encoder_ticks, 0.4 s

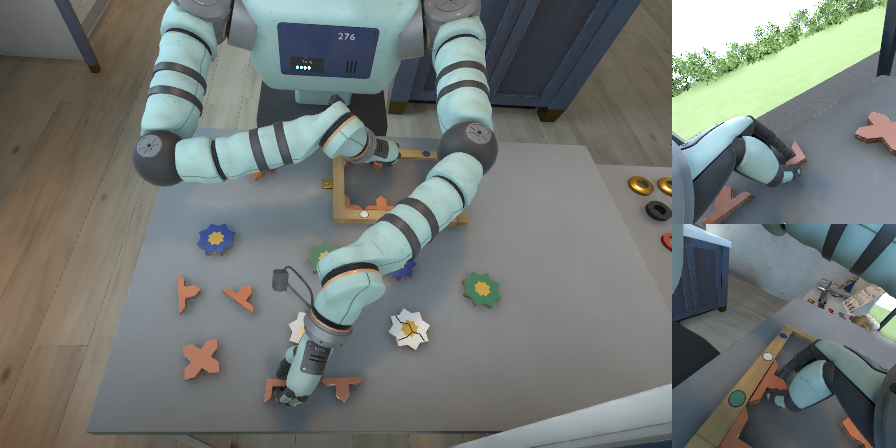R joints 81 26 -65 116 106 -70 38, 277 113 883, -41 1 -91, 2 100 0, 7, tips 13 26 104, 14 54 105, 6 38 53. L joints 95 21 -70 49 83 -53 72, 713 -60 876, -2 -41 -91, -100 6 0, 5, tips 13 -27 104, 13 -53 105, 5 -36 62. Torso joints 167. Base. Camera 843 -25 1482, -56 7 -83, 1 100 7
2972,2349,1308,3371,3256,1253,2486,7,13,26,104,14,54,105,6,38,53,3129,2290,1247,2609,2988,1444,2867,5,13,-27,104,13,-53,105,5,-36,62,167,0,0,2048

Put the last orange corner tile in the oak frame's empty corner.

2970,2347,1304,3375,3249,1255,2490,9,13,24,104,13,55,105,6,38,53,3127,2288,1246,2607,2986,1446,2867,0,13,-32,103,14,-48,104,5,-36,61,167,0,0,2048
